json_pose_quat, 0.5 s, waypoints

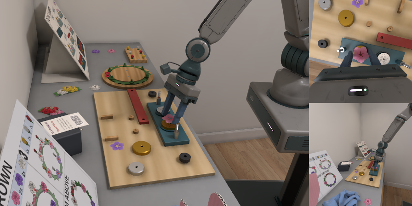R 518 158 69, 29 16 -94, 50 -87 0, 49. Camera 639 969 586, -7 -86 -50, -100 4 7
{"arm": {"position": [0.518, 0.158, 0.069], "rotation": [0.041, -0.952, -0.254, -0.164], "gripper": 0.049}}

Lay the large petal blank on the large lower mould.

{"arm": {"position": [0.517, 0.158, 0.059], "gripper": 0.046}}
